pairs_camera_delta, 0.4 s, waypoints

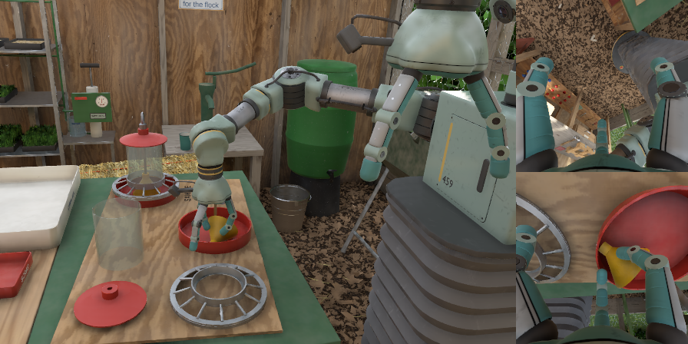R -112 147 1074, 1 93 37, 39 -34 85, 85, tips 0 -97 136, 28 16 147, -19 11 147. L 176 -21 470, -4 92 38, -15 -38 91, 142, tips 0 82 147, 71 -41 147, -71 -41 147. Base. Camera 616, 5 -93 -37

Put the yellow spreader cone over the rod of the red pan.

R: position x=-1 y=+0 z=+1 grip=+8 thumb thumb_x=+0 thumb_y=-12 thumb_z=-7 index index_x=+0 index_y=+0 index_z=+0 middle middle_x=+0 middle_y=+0 middle_z=+0 | L: position x=+0 y=+0 z=+0 rotation rx=-0.1 ry=+0.0 rz=-0.1 | base forward=+0 left=+0 turn_left=+0.0
